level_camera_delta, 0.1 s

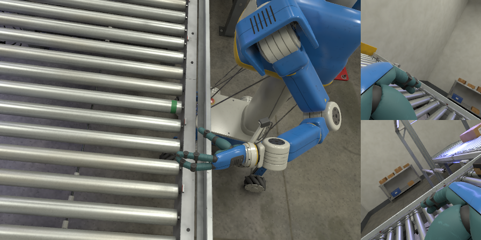R -9 674 950, -61 24 -76, -78 -2 62, 96, tips 15 -12 123, 21 106 124, 4 106 125. L 147 732 379, -84 23 49, 54 25 81, 96, tips 15 12 123, 21 -106 124, 4 -106 125. Camera 942, 13 85 52, 99 -16 0

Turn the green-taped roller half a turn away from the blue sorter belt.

R501474500500500500500 L501476501500500500500
